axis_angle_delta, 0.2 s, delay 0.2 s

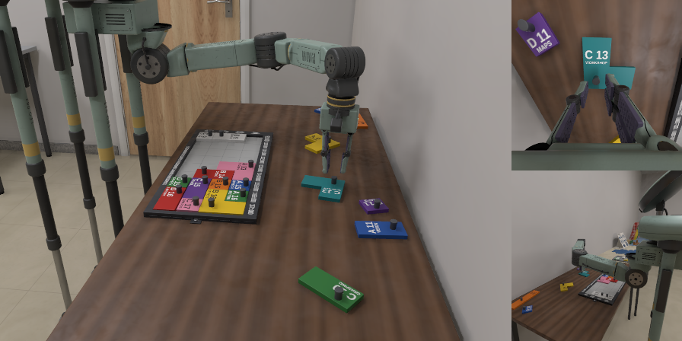R 769 -307 62, 0 0 -100, -98 17 0, 28. Base. Camera 677 -1278 517, -9 89 -44, 99 11 1

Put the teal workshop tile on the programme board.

position: 0.1 -0.1 -1.7
